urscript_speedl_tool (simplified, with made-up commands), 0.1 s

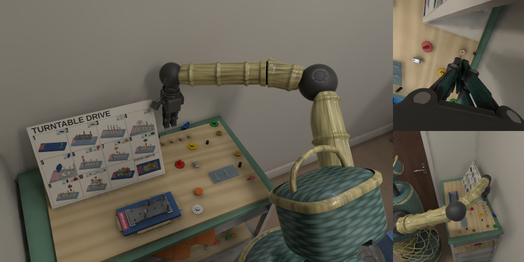R -34 909 933, -1 100 0, -42 0 91, 2. Camera 1059, 6 71 70, 100 -8 0

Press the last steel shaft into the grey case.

speedl(in_tool([-0.040, -0.217, -0.044, 0.00, 0.00, 0.00]), a=5)
rq_move(255)
